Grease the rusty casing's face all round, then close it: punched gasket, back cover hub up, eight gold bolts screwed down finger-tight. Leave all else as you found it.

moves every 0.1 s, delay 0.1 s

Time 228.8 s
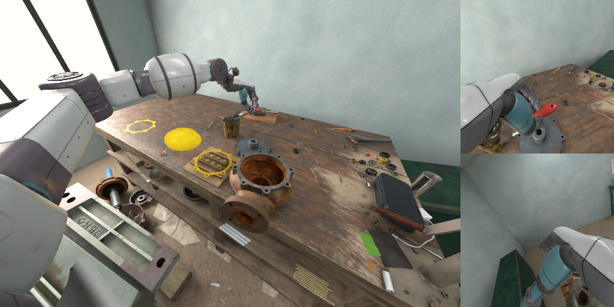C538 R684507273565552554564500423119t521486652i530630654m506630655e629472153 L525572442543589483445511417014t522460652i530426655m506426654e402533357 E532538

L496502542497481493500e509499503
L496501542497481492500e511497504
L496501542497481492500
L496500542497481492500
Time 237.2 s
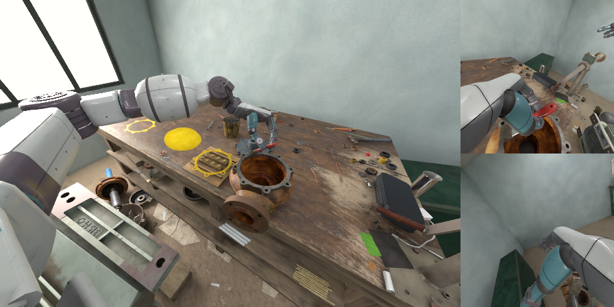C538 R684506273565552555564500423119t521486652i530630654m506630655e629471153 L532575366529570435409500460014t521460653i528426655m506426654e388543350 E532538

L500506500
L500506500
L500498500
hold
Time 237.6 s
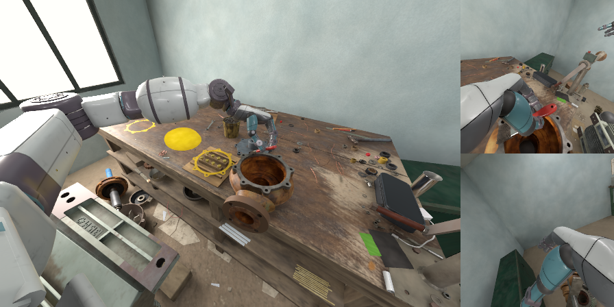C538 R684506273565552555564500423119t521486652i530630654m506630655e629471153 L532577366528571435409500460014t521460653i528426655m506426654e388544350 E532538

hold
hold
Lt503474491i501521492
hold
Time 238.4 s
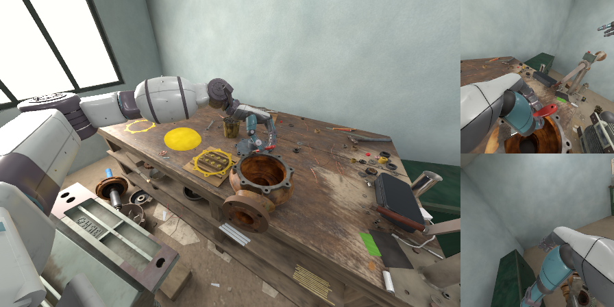C538 R684506273565553555564500423119t521486652i530630654m506630655e628471153 L529577366529571435409500459014t521461653i530427655m506426654e384544348 E532538

L478500486
L479500484500501500500
L481501481t507474491i500519492m499510496
L484501479
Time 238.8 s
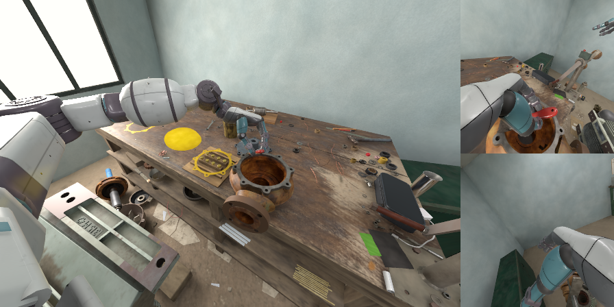C538 R684506273565552555564500423119t521486652i530630654m506630655e629472153 L521577360528571436408501460015t516460652i530429654m507422655e376544342 E532538

L486501477t512474491i499517492m499513495
L488500476e485494488
L491499475i499519492m501507497
L495499475
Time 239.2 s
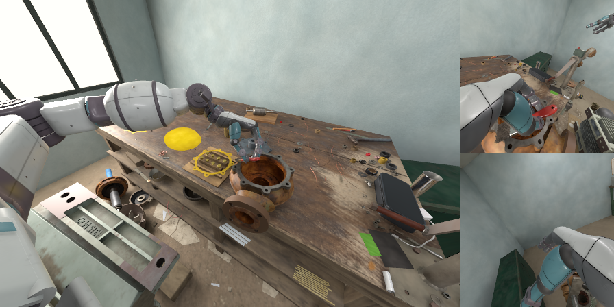C538 R684506273565552555564500423119t521486652i530630654m506630655e629471153 L516577350528571435408500460014t521461653i529427654m505427654e370542337 E532538

L498500475
L501500474
L503500474
L506500474
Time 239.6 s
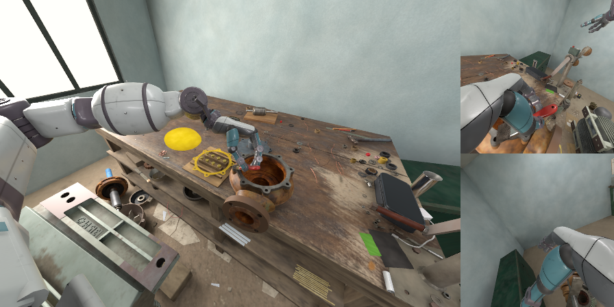C538 R684506273565552555564500423119t521486652i530630654m506630655e629471153 L515577340528571435408500460014t522461653i531427654m506427654e367542335 E532538

L509500476
L513500477
L515500479
L517500480
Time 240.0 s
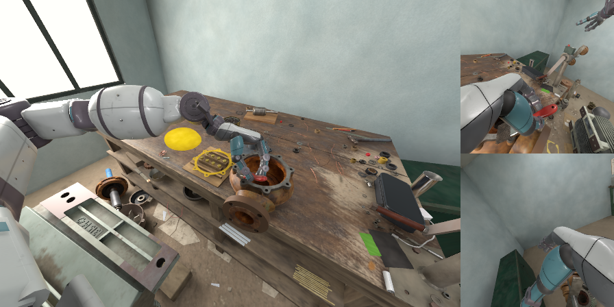C538 R684506273565552555564500423119t521486652i530630654m506630655e629471153 L520577330528571435408500460014t522461653i531427654m506427654e369542337 E532538

L519500482
L521500484e518497514
L523500487
L524499490
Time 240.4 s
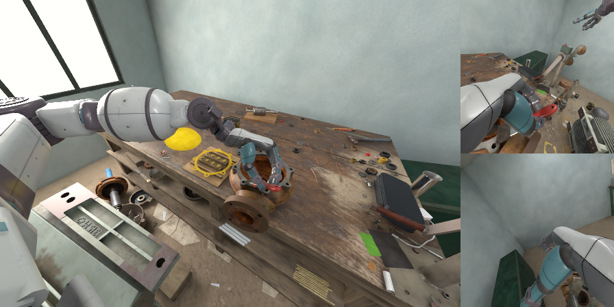C538 R684506273565552554564500423119t521486652i530630654m506630655e629471153 L528577323528571435408499460014t522461653i531427654m506427654e376542342 E532538

L525500493
L526500496
L526500499500499499500
L526500502
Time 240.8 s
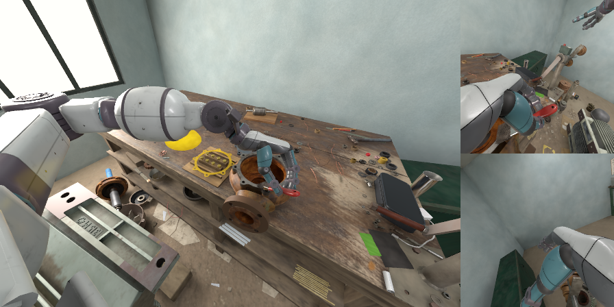C538 R684506273565552554564500423119t521486652i530630654m506630655e628471153 L538577320527571435408499461014t522461653i531427654m506427654e386542349 E532538

L526500504e525497514
L525499507
L520494510
L510483511
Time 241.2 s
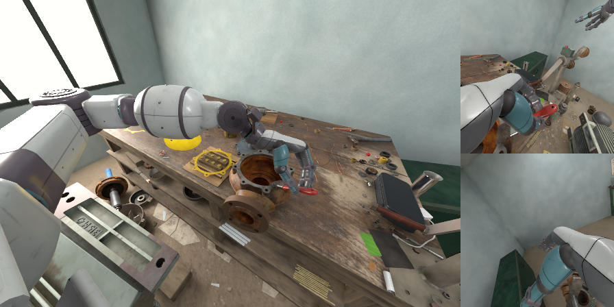C538 R684506273565552554564500423119t521486652i530630654m506630655e628471153 L548576323528570435408500460014t522461653i531427654m506427654e396541354 E532538

L497479516
L485486526
L477496536e482501490
L475501542
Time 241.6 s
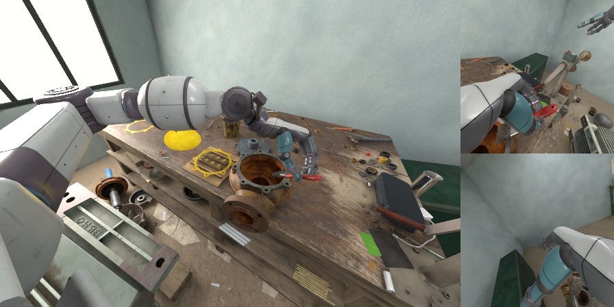C538 R684506273565552555564500423119t521486652i530630654m506630655e628471153 L546570331529571435408500460014t522461653i531427654m506427654e392541352 E532538

L475500543
L476501541
L476500541
L476501541e490500494
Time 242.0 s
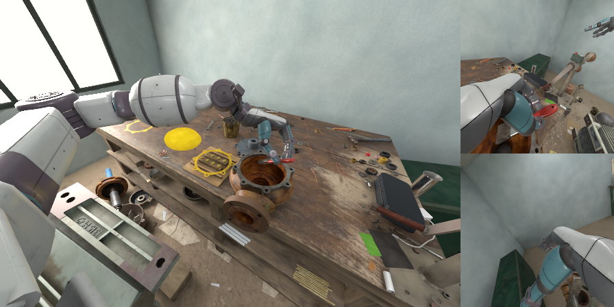C538 R684506273565552555564500423119t521486652i530630654m506630655e629471153 L536571348529570435409501460014t522461653i531427654m506427654e385543348 E532538

L477502538
L481503531t506472490i498520492
L487507521
L494510511
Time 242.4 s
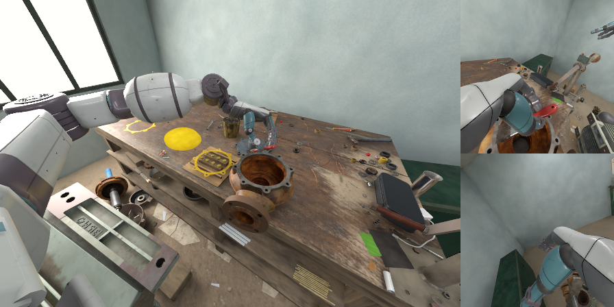C538 R684506273565552555564500423119t521486652i530630654m506630655e629471153 L527572362529570435409501460014t522461653i531427654m506427654e382544346 E532538

L499512504
L504512502
L509509504500500501500
L517505507
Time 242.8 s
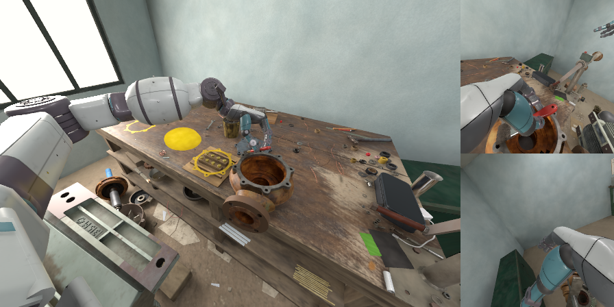C538 R684506273565552555564500423119t521486652i530630654m506630655e628471153 L527576364529570435408500460014t522461653i531427654m506427654e384545347 E532538

L523502508
L527500506e524500513
L527500503e523498512
L527499499e522498511
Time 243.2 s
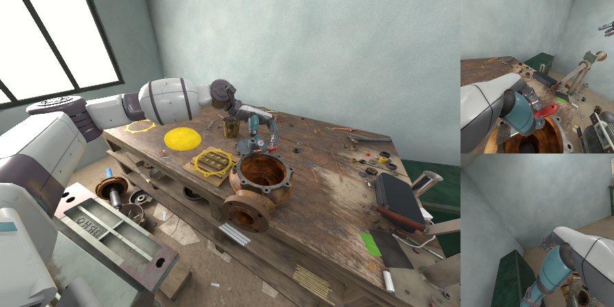C538 R684506273565552554564500423119t521486652i530630654m506630655e628471153 L536577367528570435408499460014t522461653i531427654m506427654e393546352 E532538

L525500497501500500500e521500510
L525499494e520500509
L524500491e516499507
L523501488e517498507
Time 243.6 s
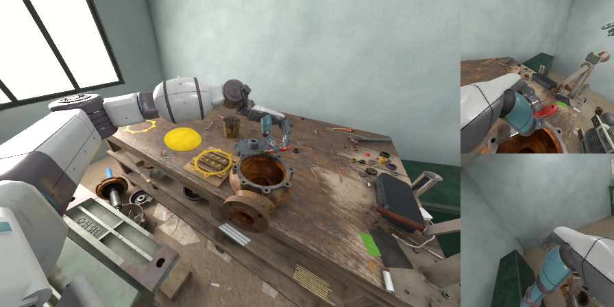C538 R684506273565552554564500423119t521486652i530630654m506630655e629471153 L547577366528571435408500460014t522461653i531427654m506427654e401546356 E532538

L522500485e515499506
L520500483e513498505
L518499481e510496504
L515500479
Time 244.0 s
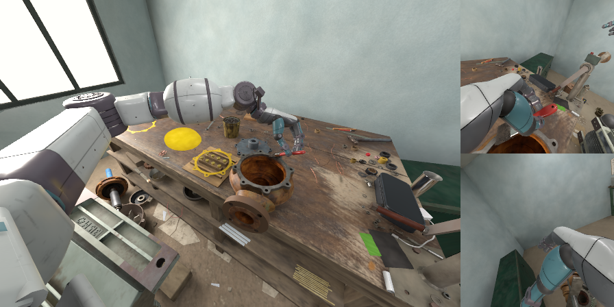C538 R684506273565552554564500423119t521486652i530630654m506630655e628471153 L555578360528571435408499460014t522461653i531427654m506427654e407545358 E532538

L513500477
L511499476
L508500475
L505500474
